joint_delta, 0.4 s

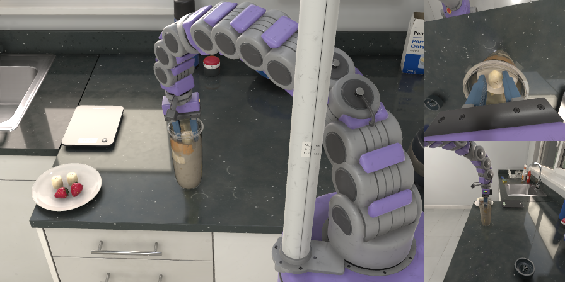R joints -33 20 -13 14 11 22 42, 428 450 171, -2 -11 -99, -17 98 -11, 35. Torso joints 273. Camera -732 170 1103, 77 14 -62, 16 -99 -3

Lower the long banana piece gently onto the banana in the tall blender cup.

R498490503497505513494500
